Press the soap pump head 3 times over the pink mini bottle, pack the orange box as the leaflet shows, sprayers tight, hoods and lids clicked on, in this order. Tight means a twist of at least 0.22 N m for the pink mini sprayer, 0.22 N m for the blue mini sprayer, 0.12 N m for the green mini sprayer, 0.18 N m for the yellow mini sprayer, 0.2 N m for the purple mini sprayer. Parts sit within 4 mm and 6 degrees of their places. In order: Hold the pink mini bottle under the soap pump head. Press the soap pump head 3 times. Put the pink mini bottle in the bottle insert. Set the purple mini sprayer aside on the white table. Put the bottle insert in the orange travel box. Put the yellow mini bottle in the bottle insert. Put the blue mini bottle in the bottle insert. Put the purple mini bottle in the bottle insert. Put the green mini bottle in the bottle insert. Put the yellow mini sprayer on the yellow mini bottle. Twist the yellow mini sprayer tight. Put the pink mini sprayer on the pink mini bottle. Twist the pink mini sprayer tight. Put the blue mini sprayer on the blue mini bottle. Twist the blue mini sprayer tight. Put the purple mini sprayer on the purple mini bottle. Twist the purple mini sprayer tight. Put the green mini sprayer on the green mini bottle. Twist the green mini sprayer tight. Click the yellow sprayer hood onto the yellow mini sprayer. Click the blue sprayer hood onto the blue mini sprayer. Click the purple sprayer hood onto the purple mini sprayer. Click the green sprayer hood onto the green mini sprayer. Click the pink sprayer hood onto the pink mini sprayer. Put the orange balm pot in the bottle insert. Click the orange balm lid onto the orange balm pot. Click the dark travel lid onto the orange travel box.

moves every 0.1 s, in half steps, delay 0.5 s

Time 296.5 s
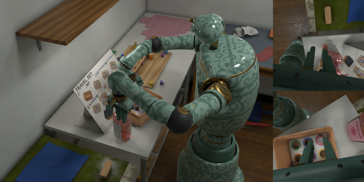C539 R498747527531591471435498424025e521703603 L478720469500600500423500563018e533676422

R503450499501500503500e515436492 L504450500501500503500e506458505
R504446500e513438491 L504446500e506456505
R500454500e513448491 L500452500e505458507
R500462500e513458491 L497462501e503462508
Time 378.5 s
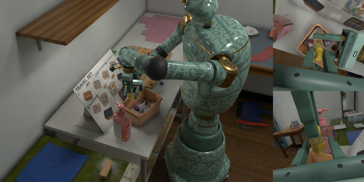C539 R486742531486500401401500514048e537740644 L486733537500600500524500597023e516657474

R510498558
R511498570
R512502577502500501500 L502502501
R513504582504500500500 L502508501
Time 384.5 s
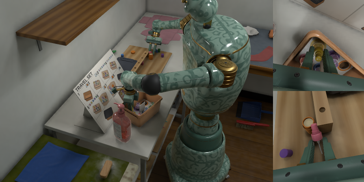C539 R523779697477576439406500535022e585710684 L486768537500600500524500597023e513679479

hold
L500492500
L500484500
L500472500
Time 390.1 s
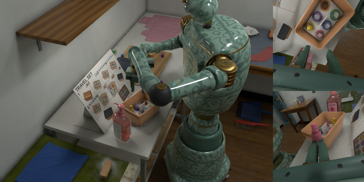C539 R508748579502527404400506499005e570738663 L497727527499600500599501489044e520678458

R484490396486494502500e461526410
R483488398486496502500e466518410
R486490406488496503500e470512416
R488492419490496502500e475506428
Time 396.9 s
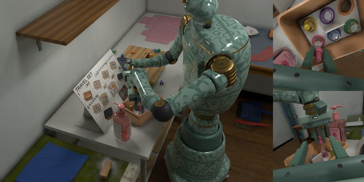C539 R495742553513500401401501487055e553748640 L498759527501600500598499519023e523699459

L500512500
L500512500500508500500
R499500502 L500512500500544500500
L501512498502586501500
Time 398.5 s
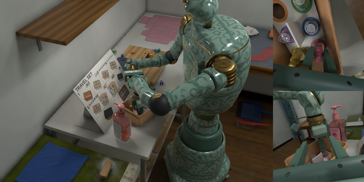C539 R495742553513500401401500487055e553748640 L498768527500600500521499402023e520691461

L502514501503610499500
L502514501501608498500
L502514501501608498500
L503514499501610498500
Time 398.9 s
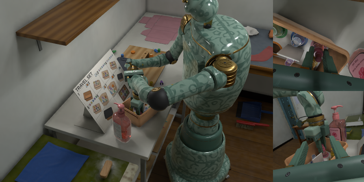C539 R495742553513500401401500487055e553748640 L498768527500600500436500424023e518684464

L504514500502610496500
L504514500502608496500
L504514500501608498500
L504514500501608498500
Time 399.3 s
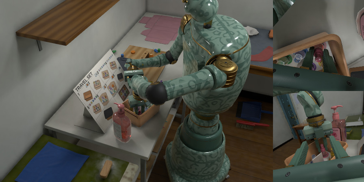C539 R495742553513500401401500487055e553748640 L498768527499600499400499494023e516678466

L505514498502610496500
L505514498500610496500
L505514498499610497500
L505514498499602497500
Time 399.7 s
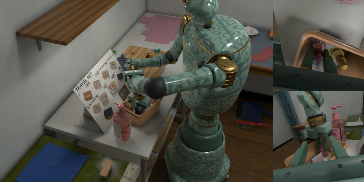C539 R495742553513500401401500487055e553748640 L497768527499600500427499569023e515674469

L506514496499562497500
L504514495499522497500
hold
hold
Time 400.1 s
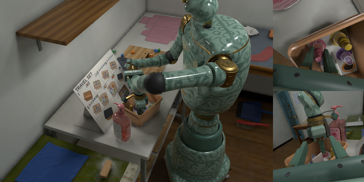C539 R495742554513500401401500487055e553748640 L497769527499600501490499600023e515671471

L504506495
L504498495498498499500
L504482497498488499500
L502464501498472499500
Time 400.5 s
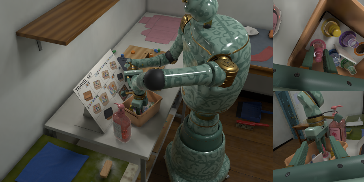C539 R495742554513500401401500487055e553748640 L497769527499600501538500593023e515669472

L502454501500448500500
L500450500500430500500
L500450500500422500500
R501500498 L500448500498420499500
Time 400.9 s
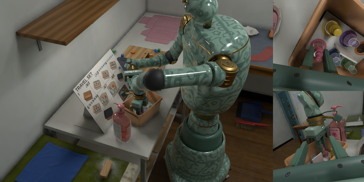C539 R494742553513500401401501487055e553748640 L498768527500600500536500593023e515668472

R502500492 L500450500498420499500
R504500482 L500450500499420502500
R507500468 L500450500499420502500
R509500453 L500448500498420499500
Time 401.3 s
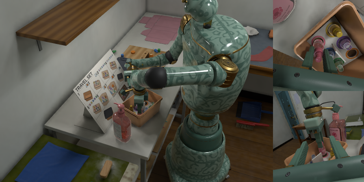C539 R495742553513500401401500487055e553748640 L498758527500600500494500600023e517662468

R511500441e499512457 L500448500498420499500e512472495
R512500435e499512451 L500450500500422500500e512472495
R510500434 L503460499500436500500
R511500436 L502472501500448500500
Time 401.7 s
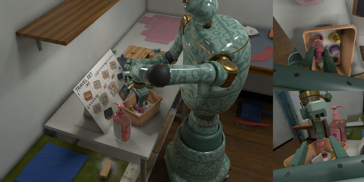C539 R495742552513500401401500487055e552749639 L498748527500600500444500583023e519659466

R510500443 L500486500497434501500
R509500449 L500496500497414501500
R507500459 L500500500499404502500
R505500467 L500500500499400502500
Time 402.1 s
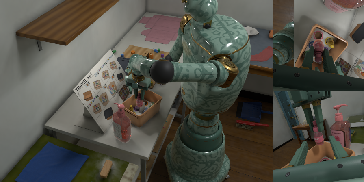C539 R497742539513500401401500487055e552751631 L498737527500600500407500537023e521653464

R504500478e502502479 L502500501500400500500
R503498486 L502500501500400500500
L500498500497400501500
L500498500497400501500
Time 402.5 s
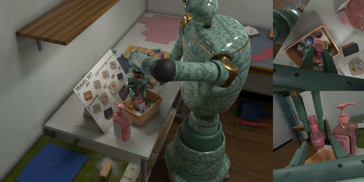C539 R499742526513500401401500487055e551752622 L498733527500600500401500485023e522652464

L502500501499402502500e500506496
L502500501499408502500
L502500501500442500500
R500500500500500500460
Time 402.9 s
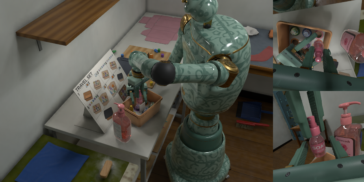C539 R500742521513500401401500487055e551752618 L498733527500600500438500421023e522654462

R500500500500500500460
R503500499500500500466 L500498500500500500500
hold
hold
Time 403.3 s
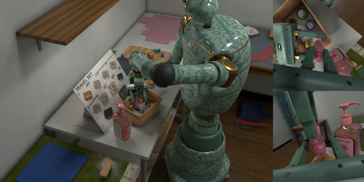C539 R500742520513500401401500487055e551752618 L498733527500600500507500400023e521656462

R500500500
hold
hold
hold
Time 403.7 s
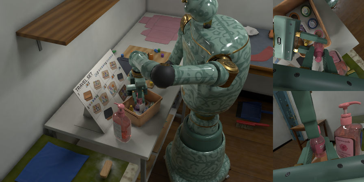C539 R500742520513500401401501487029e551752618 L498733527500600500516500401023e521656462

hold
L502498501500540500500
L502498501501582498500
L502498501501596498500
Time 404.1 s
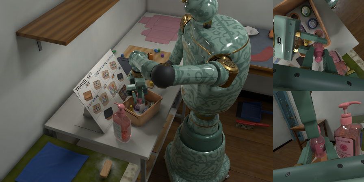C539 R500742520513500401401501487029e551752618 L498733527500600500516500401023e521656462

L502498501501598498500
L502498501501598498500
L502498501503598499500
L502498501503596499500
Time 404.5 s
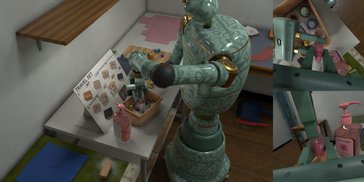C539 R500742520513500401401501487029e551752618 L498733527500600500504500400023e521656462

L502498501501596498500
L502498501501598498500
L504498502502598496500
L504498502502598496500
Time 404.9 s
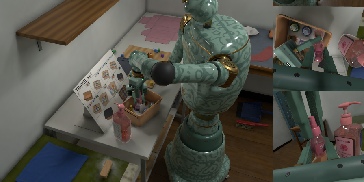C539 R500742521513499401401501487029e551752618 L498733527500600500429499429023e522653463

L504498502502598496500e502488505
L504496502502598496500
L504496502501598498500
L504498500501598498500
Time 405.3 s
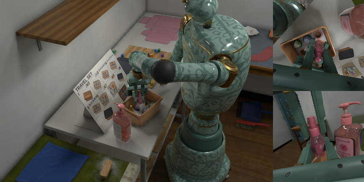C539 R500742521513500401401501487029e551752618 L498733527499600500401499486023e522652463

L504498500502600496500
L504498502500602496500
L504498502499602497500
L502496501500602500500
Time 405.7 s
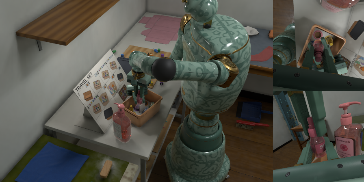C539 R500742520513499401401501487029e551752618 L497733527499600500418499557023e522650464

L503496499502596501500
L503498499500562500500
L502498501
L499498502500508500500
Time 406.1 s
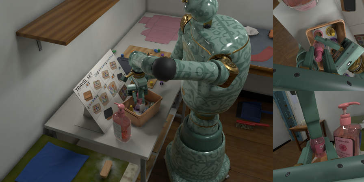C539 R499742520511500401401500489029e552752617 L498733527500600500475500597023e522650465

hold
hold
R505498498499496502519
hold
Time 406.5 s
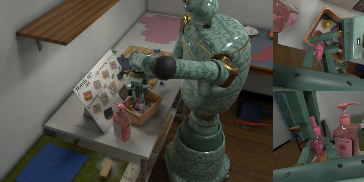C539 R499742520511500401401500489029e552752618 L498733527500600500535500594023e522649465

R500500500
hold
hold
R498498508
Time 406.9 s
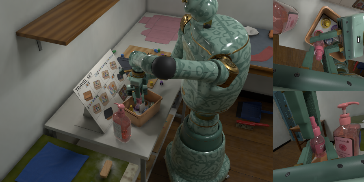C539 R499742520511500401401501489029e551752618 L498733527500600500537500593023e522649465

R498498519
R495498538
R494500553
R494500566
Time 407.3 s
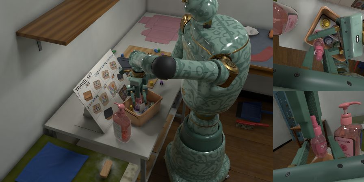C539 R500742520513499401401500487048e551752617 L498733527500600500539500592023e522649465

R494500577502498501500e505494554
R497502583508498502500e507490559 L502504501
R503506586512500503500 L502512501
R511508592517500506500 L503526499
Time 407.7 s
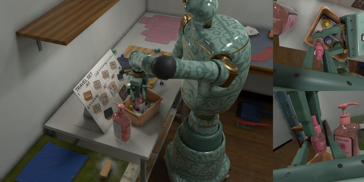C539 R499742526513500401401500487048e551752623 L498733527500600500539500592023e522649465

R518512600521498508500 L503536499
R522514602525498508500e522464588 L502546501
R522514602527498509497e524460583 L502550501
R523516604527496509500e527452582 L502554501
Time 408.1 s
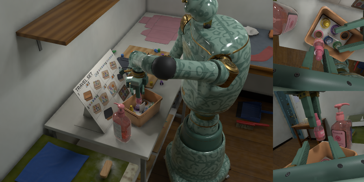C539 R498743543513504401401499487048e553749637 L498734527500600500539500592023e522650465

R523516604527496509500e528444580 L502554501
R523514604527496509500e530440575 L502548501
R523514604527496509496e531438569 L502540501
R523516604527496509500e535434561 L502528501
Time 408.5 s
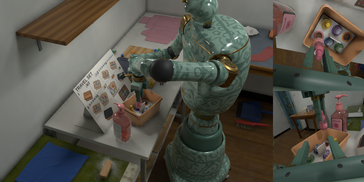C539 R501745562512518402401497487048e557744652 L498741527500600500539500592023e520654466

R523516604527496509500e536434553 L502518501
R522514606527496509500e535436546
R522516606527496509496e537442538
R522516606528496507500e538450527 L501498498
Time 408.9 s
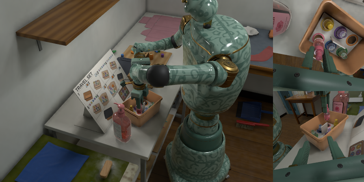C539 R505748586512538408401493485045e564733669 L498753527500600500539500592023e517661468

R519514607528494507500e538460518
R521514608530494508500e537470511
R520516610530496508496
R520516610528496507500
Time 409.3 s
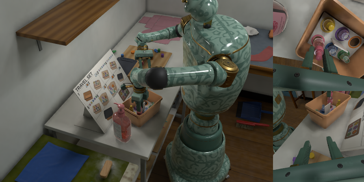C539 R510752609510556418402490481041e572719681 L498758527500600500539500592023e516664469

R520514610528494507500
R520514610530494506500e530492499
R521514612530496506496e527498495
R521514612529496505500e522500495
